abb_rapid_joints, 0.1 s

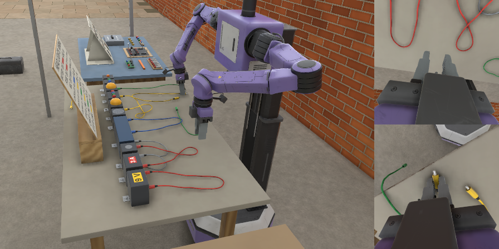R joints 36 94 96 132 -94 -68 -101, 234 -345 816, -16 6 -99, 29 96 1, 11. L joints 106 92 59 129 -72 -94 68, 364 359 947, 0 0 -100, 3 -100 0, 30. Torso joints 821. Base. Camera 744 1380 1569, -27 -84 -47, -96 28 5
T_ROB_R: MoveAbsJ [36.2,94.1,96.2,131.7,-93.9,-68.2,-101.4], vmax, fine, tool0;
T_ROB_R: g_MoveTo 10.9;
T_ROB_L: MoveAbsJ [106.1,92.2,59.0,128.9,-71.6,-94.3,67.6], vmax, fine, tool0;
T_ROB_L: g_MoveTo 29.9;
Set_torso [821.0];
Set_base [0.0,0.0,0.0];

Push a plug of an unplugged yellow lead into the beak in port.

T_ROB_R: MoveAbsJ [36.4,94.6,96.4,132.2,-93.6,-68.5,-101.3], vmax, fine, tool0;
T_ROB_R: g_MoveTo 0.0;
